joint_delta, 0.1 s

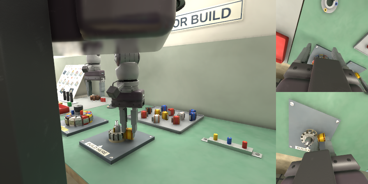R joints -22 39 56 108 0 -23 29, 235 -118 59, 0 0 -100, -13 -99 0, 23. L joints -10 65 20 54 0 41 -9, 562 106 110, 0 0 -100, -32 -95 0, 71. Torso joints 847. Base. Camera -258 -197 259, 98 10 -17, 9 -100 -2

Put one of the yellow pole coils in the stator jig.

R499501500500501501500491 L500499500501500500500500 B500500500
